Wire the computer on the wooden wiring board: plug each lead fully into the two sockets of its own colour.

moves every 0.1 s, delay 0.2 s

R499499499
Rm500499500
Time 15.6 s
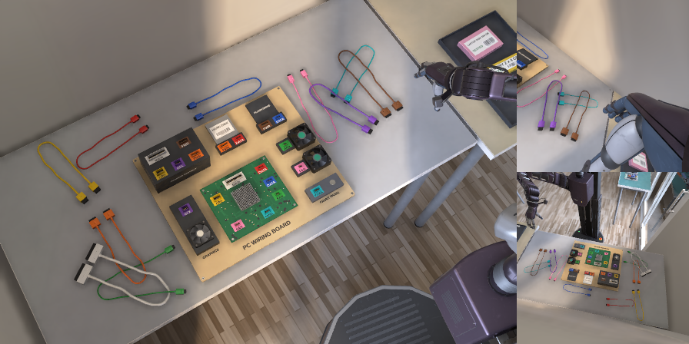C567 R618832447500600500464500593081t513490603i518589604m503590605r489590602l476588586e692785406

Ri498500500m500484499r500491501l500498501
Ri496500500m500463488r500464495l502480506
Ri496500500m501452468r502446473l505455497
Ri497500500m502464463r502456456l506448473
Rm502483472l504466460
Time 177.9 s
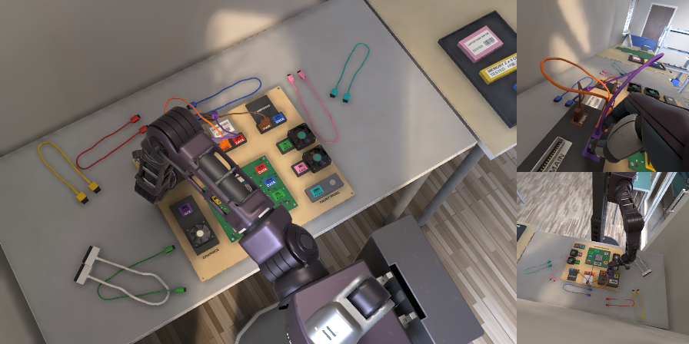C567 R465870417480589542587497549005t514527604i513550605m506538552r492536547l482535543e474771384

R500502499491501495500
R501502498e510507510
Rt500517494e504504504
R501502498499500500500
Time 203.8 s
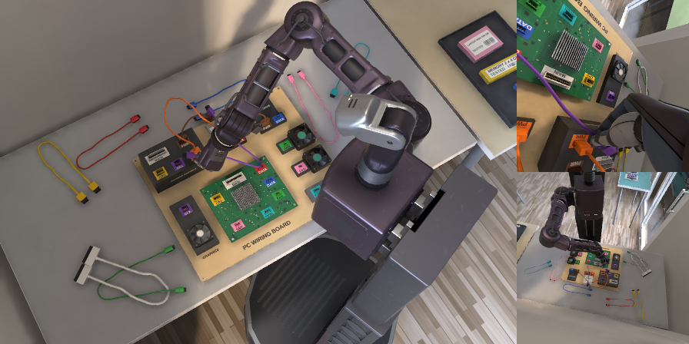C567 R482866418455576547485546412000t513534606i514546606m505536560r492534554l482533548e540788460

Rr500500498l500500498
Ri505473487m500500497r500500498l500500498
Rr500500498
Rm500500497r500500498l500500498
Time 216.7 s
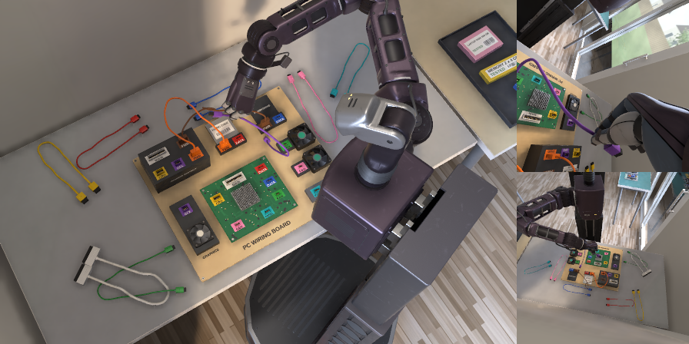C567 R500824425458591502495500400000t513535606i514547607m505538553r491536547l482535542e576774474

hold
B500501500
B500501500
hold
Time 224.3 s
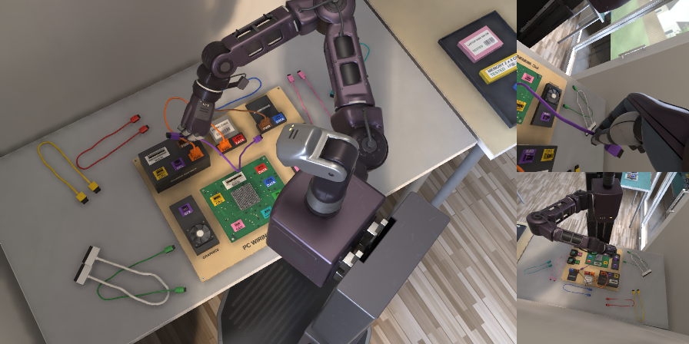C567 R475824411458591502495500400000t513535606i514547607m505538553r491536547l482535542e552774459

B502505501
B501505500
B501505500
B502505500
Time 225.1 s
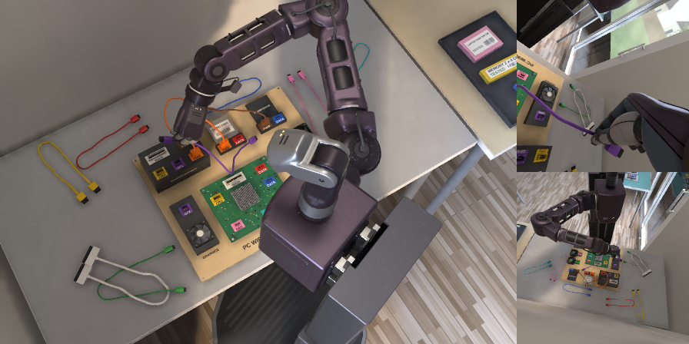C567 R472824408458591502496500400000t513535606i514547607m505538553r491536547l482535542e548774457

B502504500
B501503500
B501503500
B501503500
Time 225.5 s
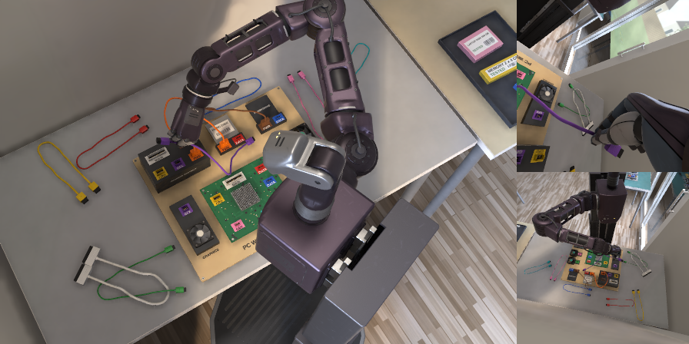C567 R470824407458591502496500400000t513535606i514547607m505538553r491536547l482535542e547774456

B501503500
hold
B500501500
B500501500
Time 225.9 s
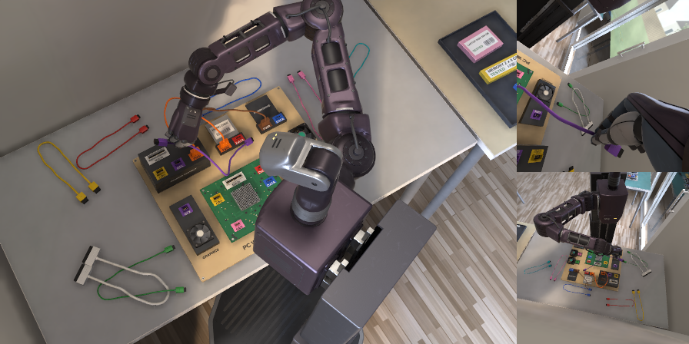C567 R469824407458591502496500400000t513535606i514547607m505538553r491536547l482535542e545774456

B501501500
hold
hold
B500501500
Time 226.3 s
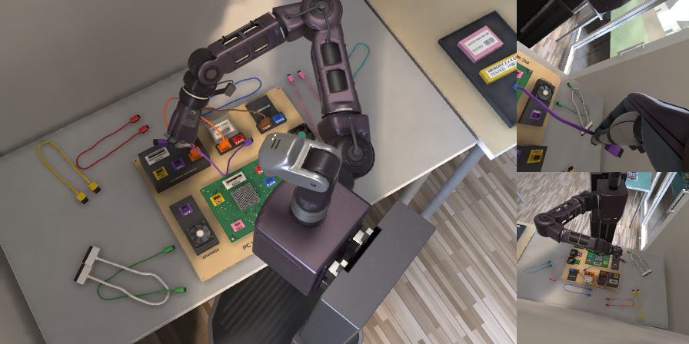C567 R469824406458591502496500400000t513535606i514547607m505538553r491536547l482535542e545774456

hold
hold
B500501500
B500502500
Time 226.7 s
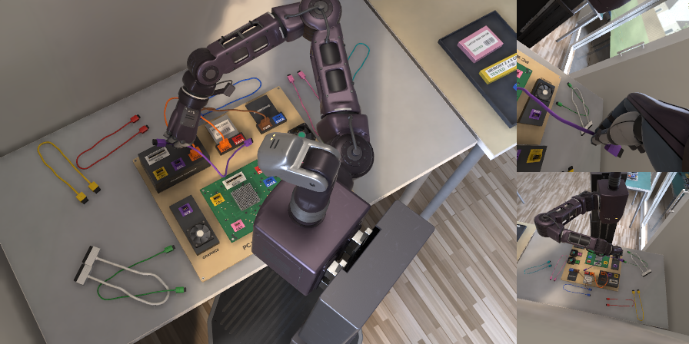C567 R469824406458591502496500400000t513535606i514547607m505538553r491536547l482535542e545774455

B501503500
B501503500
B502504500
B502505500
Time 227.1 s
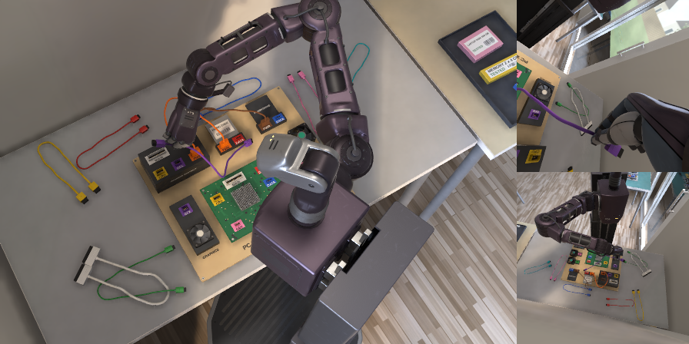C567 R468824406458591502496500400000t513535606i514547607m505538553r491536547l482535542e544774455

B502505500
B501504500
B501504500
B502505500
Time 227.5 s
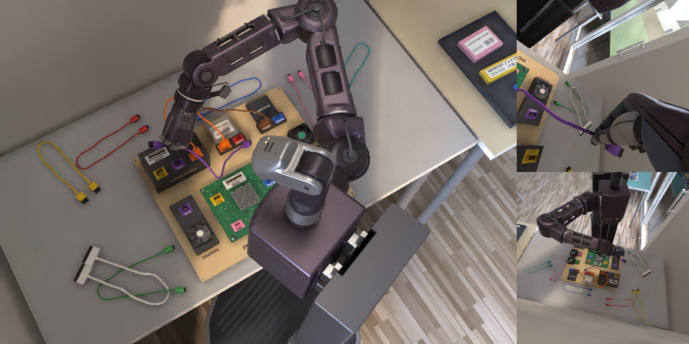C567 R466824405458591502496500400000t513535606i514547607m505538553r491536547l482535542e542774454

B502504500
B501503500
B501502500
B501502500
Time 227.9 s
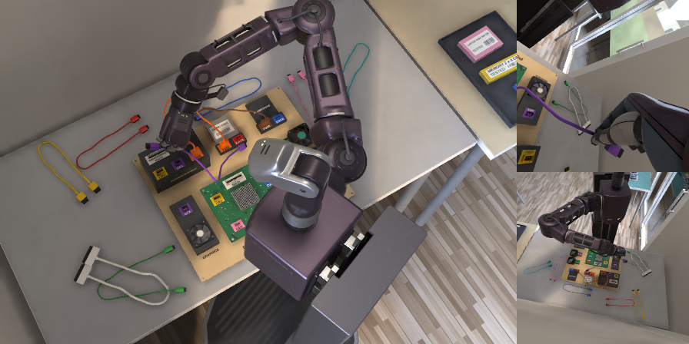C567 R464824404458591502496500400000t513535606i514547607m505538553r491536547l482535542e541774453

hold
hold
hold
hold
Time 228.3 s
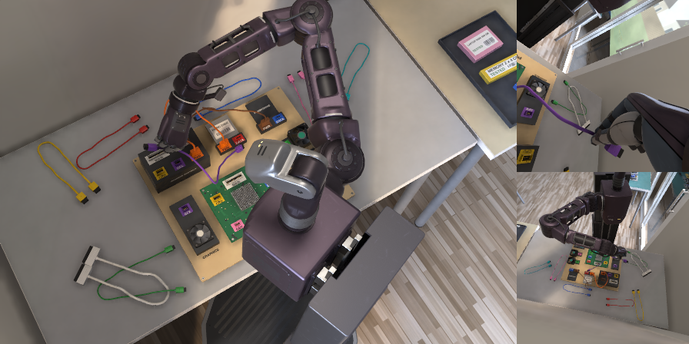C567 R464824404458591502496500400000t513535606i514547607m505538553r491536547l482535542e540774453

hold
hold
R495508493
R490517487500500498500
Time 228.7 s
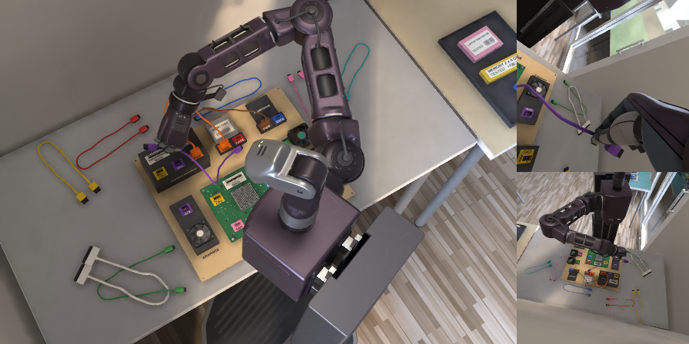C567 R464824404458591502496500400000t513535606i514547607m505538553r491536547l482535542e540774453

R485527481499500496500
R483533479499501494500
R482536479498502491500e464512491
R483538480497502488500e462515488
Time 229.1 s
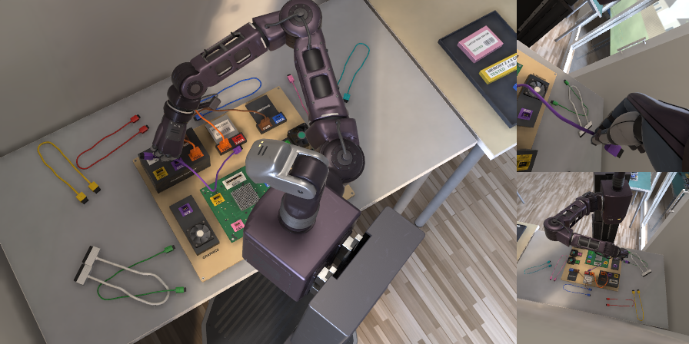C567 R460831399460592501496499400000t513535606i514547607m505538553r491536547l482535542e533776452

R485540482497502487500e463520486
R486540484497502487500e465525484
R488541485497502486500
R489542486497502486500
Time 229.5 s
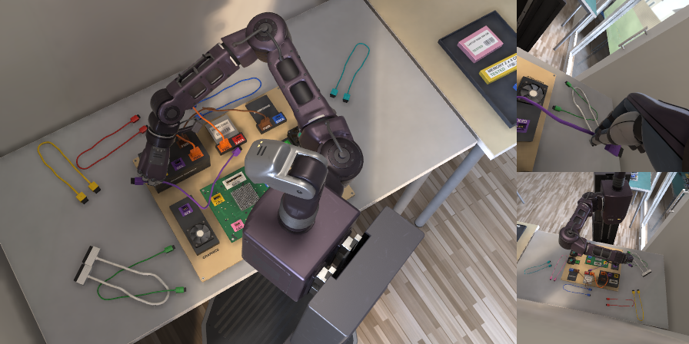C567 R454847391475597499493497400000t513535606i514547607m505538553r491536547l482535542e517783447

R490542488497501488500
R492543490498501489500e479533480
R494541492499501492500e484529481
R496539493499501495500e489527483
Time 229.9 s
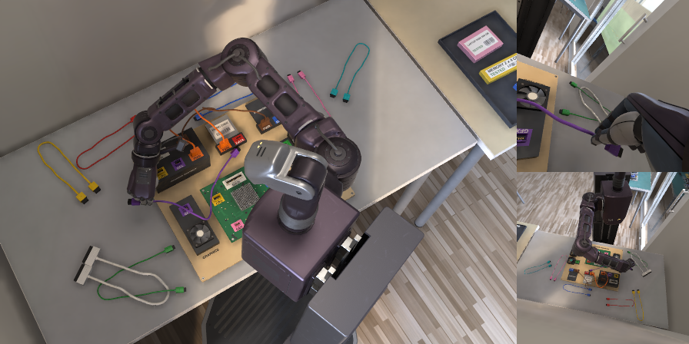C567 R449867385497600494489493401000t513535606i514547607m505538553r491536547l482535542e503800437

R497531495500501497500
R498522497
R500512498
hold
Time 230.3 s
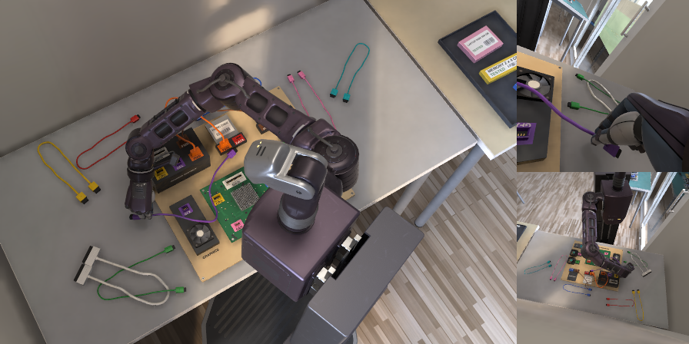C567 R448882383505600492487493401000t513535606i514547607m505538553r491536547l482535542e499810431

hold
R500499500500500500500
hold
hold
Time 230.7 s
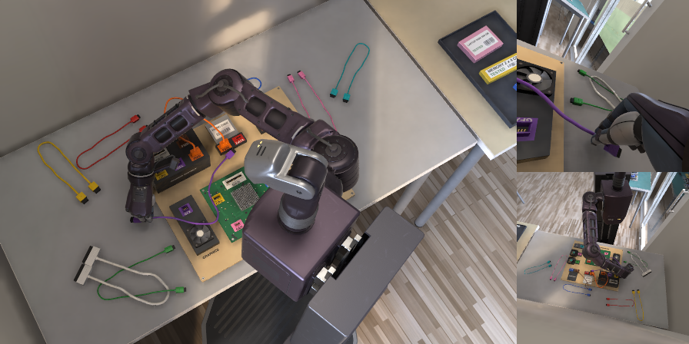C567 R448884383505600493487493401000t513535606i514547607m505538553r491536547l482535542e499811431

hold
hold
hold
hold
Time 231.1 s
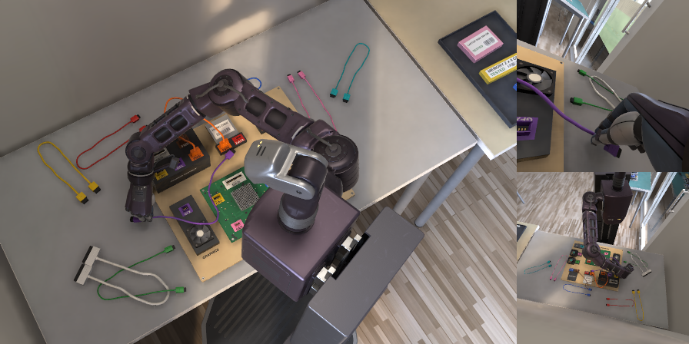C567 R448884383505600492487493401000t513535606i514547607m505538553r491536547l482535542e500811431

hold
hold
R500505499
R500511499
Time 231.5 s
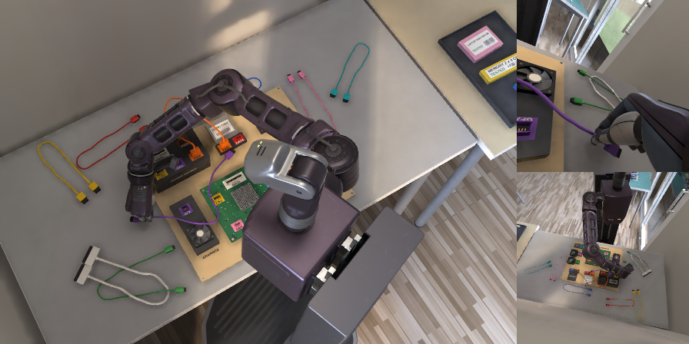C567 R448884383505600493487493401000t513535606i514547607m505538553r491536547l482535542e500811431

R500513499
R500511499
R501509499
R500506499
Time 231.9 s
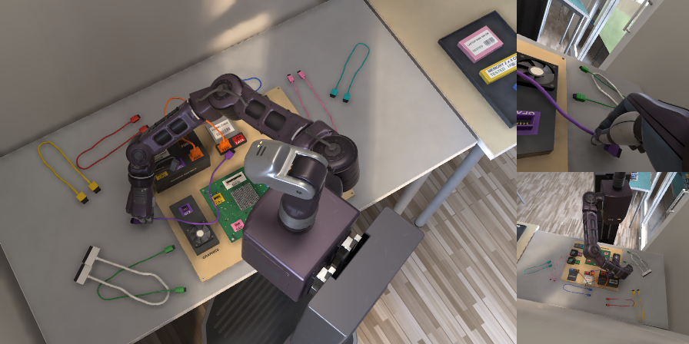C567 R448888383505600492487493401000t513535606i514547607m505538553r491536547l482535542e499813429

hold
hold
hold
Rt502524490i504476489r500500501l500500501
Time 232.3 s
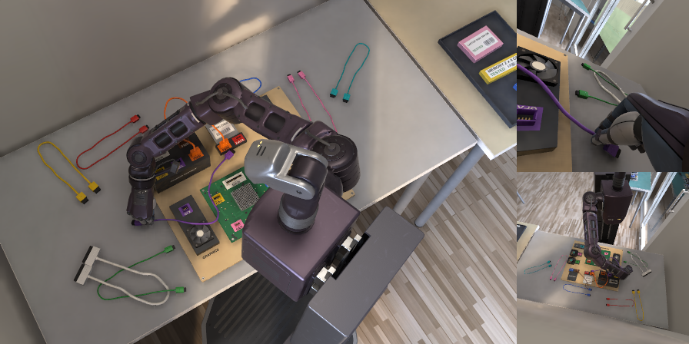C567 R447890383505600492487493401000t513535606i514547607m505538553r491536547l482535542e499816428

Rt501509496i502489495m500499504l501498502
Rt500492499i500505499m500500505r500498505l501497504
Rt500487499i499510499m500498507r500498507l501498506
Rt499485498i498511498
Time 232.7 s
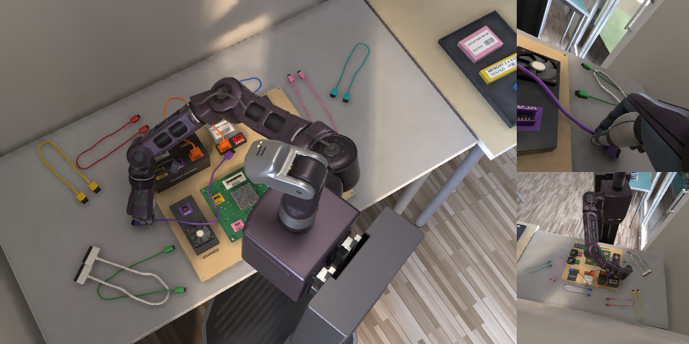C567 R447890383505600493487493401000t513534605i514548606m505537556r492535548l482533544e499816428

R501500499t499489499i498508499m500499503r500500504
Rt499496500i499503500m500500502
Ri500500501l500500501
R500498499m500501501r500500501
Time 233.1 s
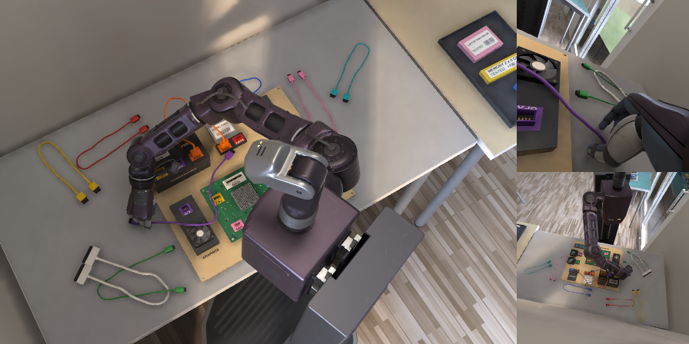C567 R448890383505600493487493401014t513520604i512558605m505536561r492534554l482533549e499816428

R500494499m500501501
R498484499
R495471499e498478507
R494471500e497478506
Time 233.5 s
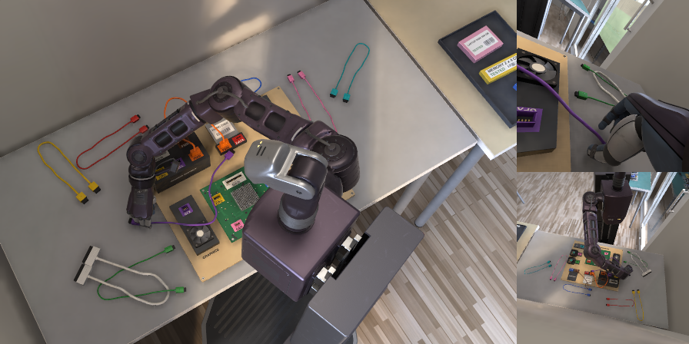C567 R448889383505600493487493401014t512520605i513558606m505536562r492534555l482533550e500815429

R497484499
hold
R500499499
hold
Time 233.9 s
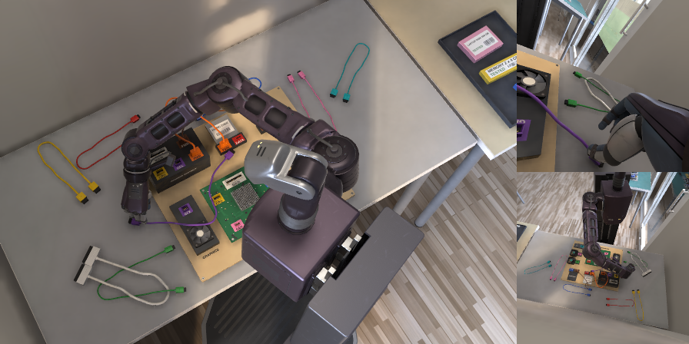C567 R446880383505600493487493401014t512520605i513558606m505537562r492534555l482533550e499808431

R500493499500499501500
R500480499500498502500
R500474499501493505500
R500479499501485510500
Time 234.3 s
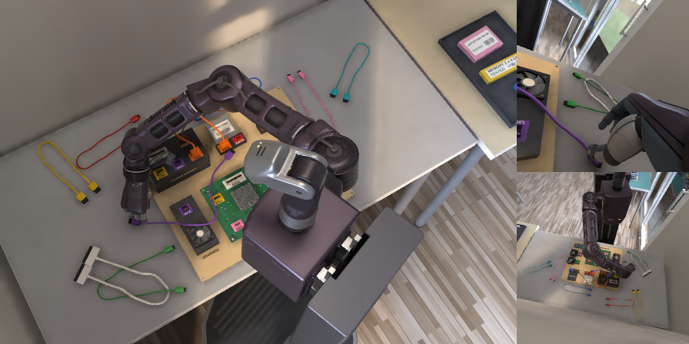C567 R446878384504600492488493401014t512520605i513558606m505537562r492534555l482533550e499807431

R499488499500481515500e504497504
R497495499499481519500e507503505
R495499499498487522500e513506509
R494501500497495525500e519512513
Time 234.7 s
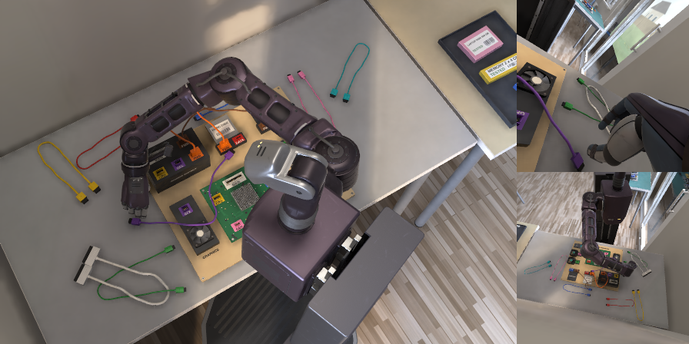C567 R445870384489599492510493401014t512520605i513558606m505537562r492534555l482533550e500803434

R494501500496503525500e525512516
R495502499497511523500
R496503498498517520500
R497505497499519516500
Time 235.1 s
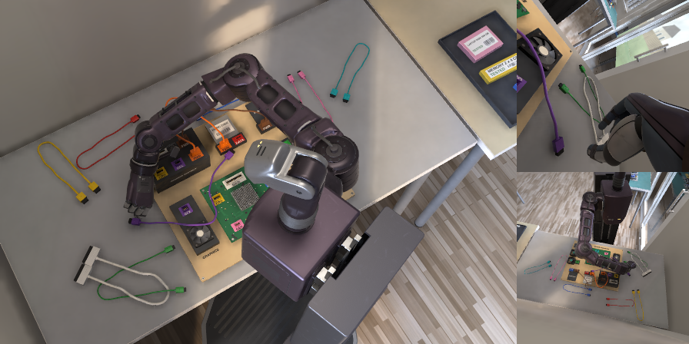C567 R441871384456589488516494401014t512520605i513558606m505537562r492534555l482533550e507807438

R497509494499519513500
R499516494499516511500e462456482
R499522498499514509500e465476477
R499527502501511506500e484506486
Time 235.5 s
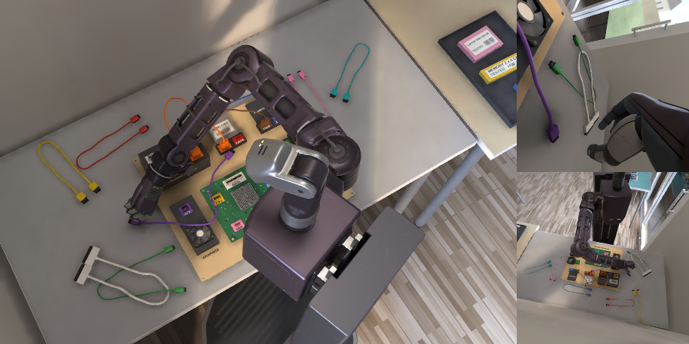C567 R439873383436577500492494401014t512520605i513558606m505537562r492534555l482533550e509802441

R500527502501506503500e499524495
R501519501e505522500
Re504511501
R500501498
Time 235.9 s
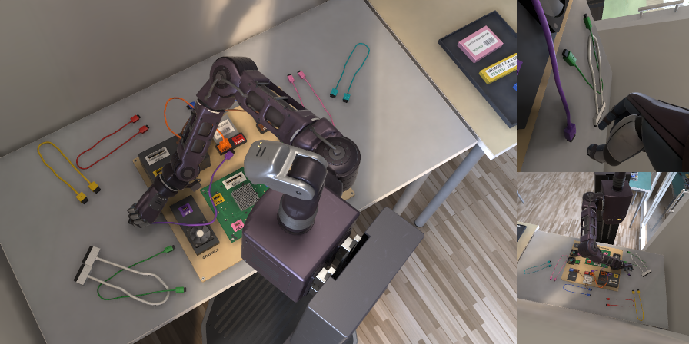C567 R439884383432572509480493402014t512520605i513558606m505537562r492534555l482533550e501801435

hold
hold
R500504499
R500509499e506514501
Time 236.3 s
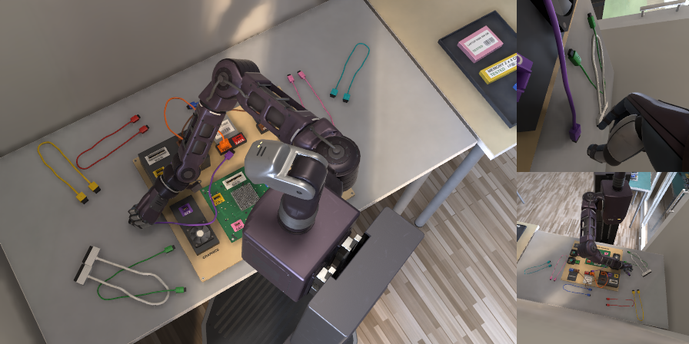C567 R439885383431572509480493402014t512520605i513558606m505537562r492534555l482533550e502803435

R501515499e509522501
R502519499501500501500e512528500
R501519498e512526499
R501514498e510521499
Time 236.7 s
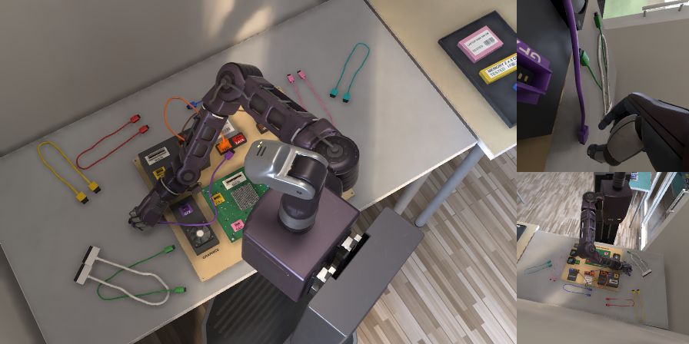C567 R439891383431572509480493402014t512520605i513558606m505537562r492534555l482533550e505811435

R501508499e506513499
Re503504500
Rt501500500
hold
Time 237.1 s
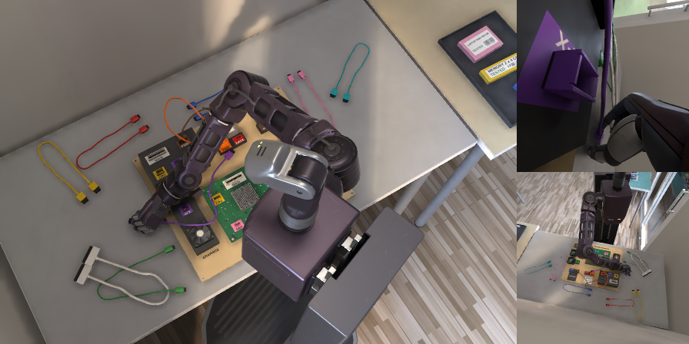C567 R440895383431572509480493402014t511521605i513558606m505537562r492534555l482533550e508817435

Rt502503500i500497500
Rt501506500i500494500
Ri500494500
Rt501506500i500494500
Rt501505500i501493500
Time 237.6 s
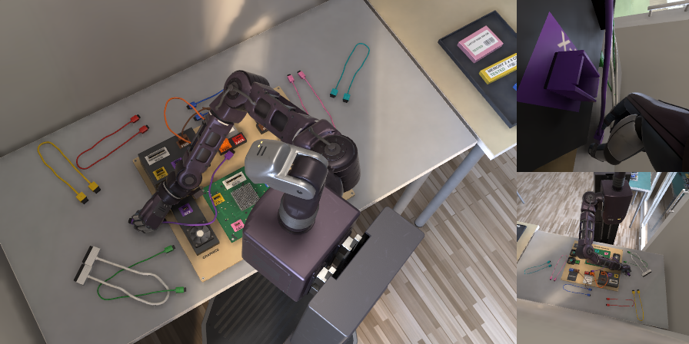C567 R440895383431572509480494402008t511525605i513553606m505537562r492534555l482533550e508817435

Rt502505498i501494498
Rt502512496i502488495m500500498r500500498l500500498
Rt502513496i502488495m500500497l501500498
Rt502509498i501493498r500500497
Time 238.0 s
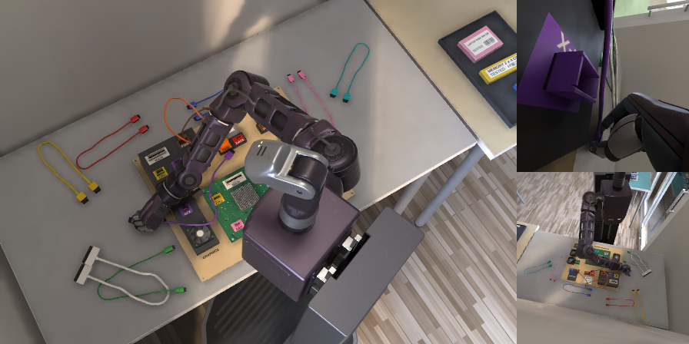C567 R440895383431572509480493402006t511525605i513551606m505537562r492534555l482533550e508817435

R500498499i501493498m500500497l501500498
R499495499m500500497r500500498
R499490499r500500498l500500498
R500486499
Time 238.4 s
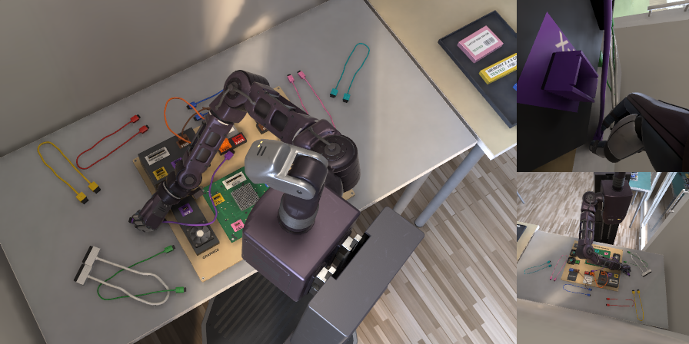C567 R440894383431572509480493402005t512526605i513551606m505537559r492534553l483533547e508817435

R500488499m500500497r500500498l500500498
hold
R500499499
Rt500508497m500501498r500501498l500501499
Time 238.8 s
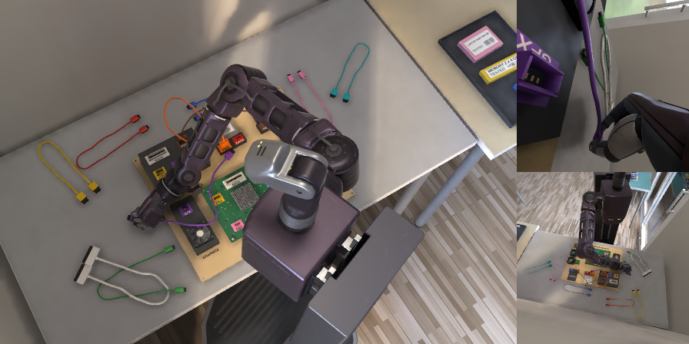C567 R439890383431572509480493402005t512526605i513551606m506537556r492534550l482533545e506812436

hold
R500490499
R500476499500500499500
R500466499500502492500
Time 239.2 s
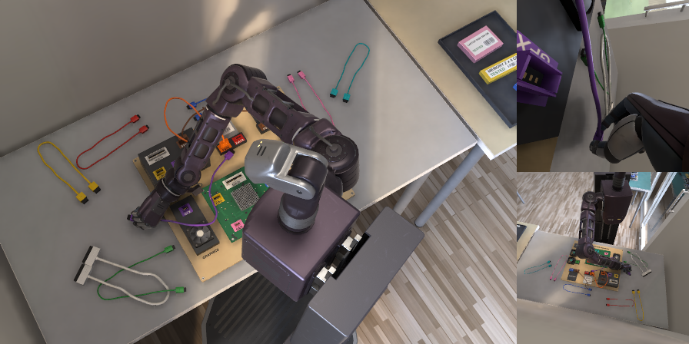C567 R439889383431572509480493402006t512526604i513551606m506538553r492535549l482534544e506811436

R501464499500505482500
R503470499500508476500t501509498i501490497r499501499l500501499
R506479500499510474500t502511497i502489496
R508488501498511474500t502509498i502490497
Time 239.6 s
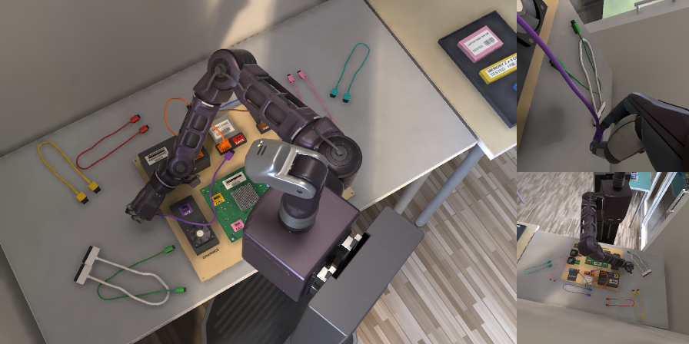C567 R440876384444582512475497403006t512526604i513551606m506538553r492535548l482534544e500794435

R509493502498512475500t501508498i501492497r500501499
R512497503498513476500
R513498503497514477500e494487488
R515499504496516478500e499493496
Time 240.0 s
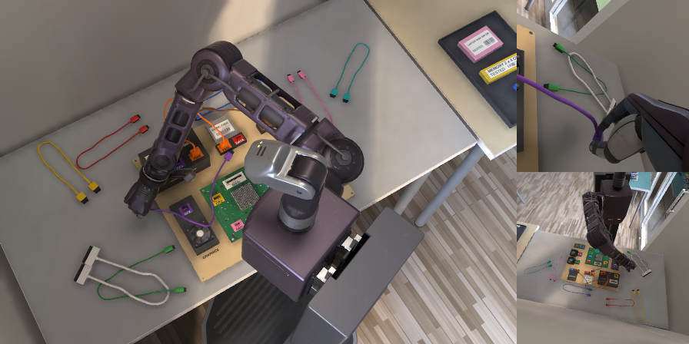C567 R446872385484597516457508410006t512526604i513551605m506538553r491536547l482535543e491774424

R517500505495517479500e503500504
R519500506492518481500e509505513
R521500507490519482500e515510521
R522500507488519485500e522515528
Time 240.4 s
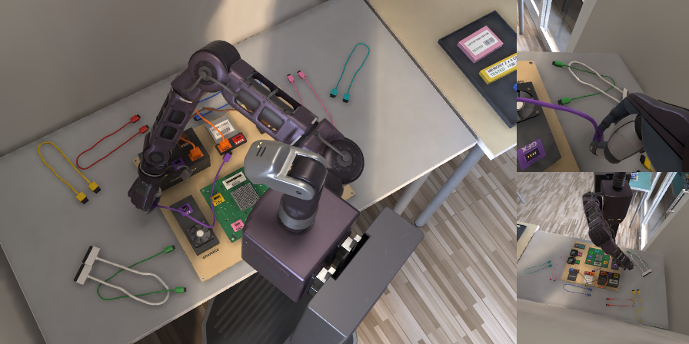C567 R453872387517598508441516421006t512526604i513551605m506538553r491536547l482535543e492773425

R523500508486519488500e530520534
R522501507483519491500e540530539
R521501507481518493500e548538539
R517502506479515496500
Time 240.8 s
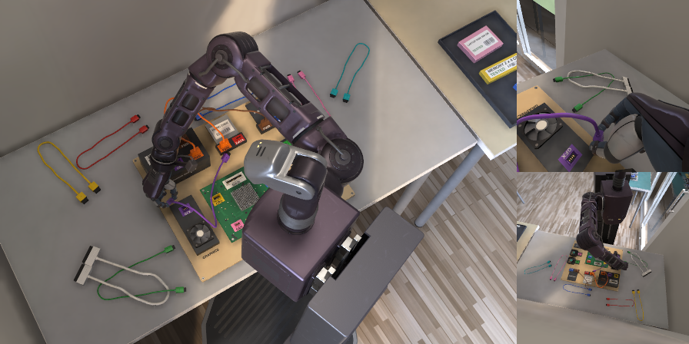C567 R463872390533592481424514437006t512526604i513551605m506538553r491536547l482535543e504782439

R513504505479512499500e550550524
R507511503485508500500e538547512
R503519501e520538502
R500517498
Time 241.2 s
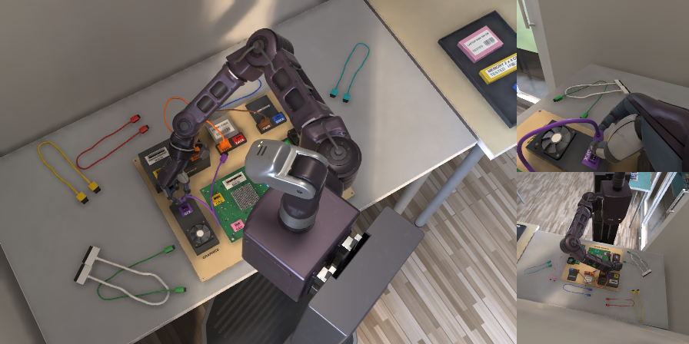C567 R468873391531583453414503448006t512526604i513551605m506538553r491536547l482535543e520796448

R500508498
hold
hold
R500500499
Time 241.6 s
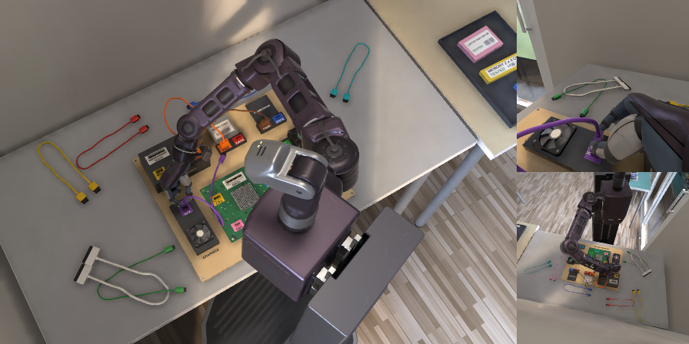C567 R469879391530581450414501450006t512526604i513551605m506538553r491536547l482535543e525806448

hold
hold
hold
hold
hold
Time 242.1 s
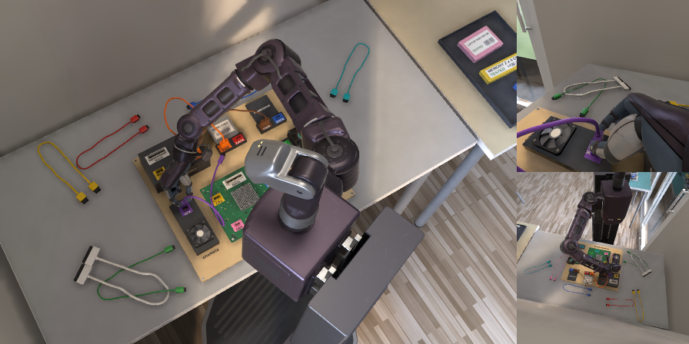C567 R469879391530581450414501450006t512526604i513551605m506538553r491536547l482535543e525806448

R499503498498501496500
R499506498496503493500e499513496
R499506498497502494500e502512497
R500504499
